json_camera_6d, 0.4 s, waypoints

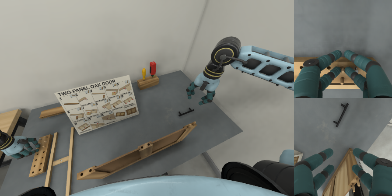R 240 -3 471, 0 63 77, 78 49 -40, 36, tips 19 -26 131, 19 26 131, -19 26 131, -19 -26 131. L -658 297 566, 0 63 78, -37 -72 58, 4, tips 19 10 132, 19 -10 131, -19 -12 131, -19 11 131. Base. Camera 664, 0 -63 -78
{"right": {"position": [0.240, -0.003, 0.471], "rotation": [0.630, -0.600, 0.493, 0.776, 0.489, -0.398], "gripper": 0.036, "thumb": [0.019, -0.026, 0.131], "index": [0.019, 0.026, 0.131], "middle": [-0.019, 0.026, 0.131], "ring": [-0.019, -0.026, 0.131]}, "left": {"position": [-0.658, 0.297, 0.566], "rotation": [-0.929, 0.289, -0.230, -0.369, -0.725, 0.582], "gripper": 0.004, "thumb": [0.019, 0.010, 0.132], "index": [0.019, -0.010, 0.131], "middle": [-0.019, -0.012, 0.131], "ring": [-0.019, 0.011, 0.131]}, "base": [0.000, 0.000, 0.000]}

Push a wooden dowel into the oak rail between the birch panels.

{"right": {"position": [0.240, -0.003, 0.471], "rotation": [0.630, -0.599, 0.493, 0.776, 0.490, -0.397], "gripper": 0.036, "thumb": [0.019, -0.025, 0.131], "index": [0.019, 0.026, 0.132], "middle": [-0.019, 0.026, 0.131], "ring": [-0.019, -0.027, 0.131]}, "left": {"position": [-0.658, 0.297, 0.565], "rotation": [-0.929, 0.286, -0.234, -0.370, -0.720, 0.587], "gripper": 0.000, "thumb": [0.019, 0.003, 0.129], "index": [0.019, -0.002, 0.128], "middle": [-0.019, -0.004, 0.128], "ring": [-0.019, 0.004, 0.128]}, "base": [0.000, 0.000, 0.000]}
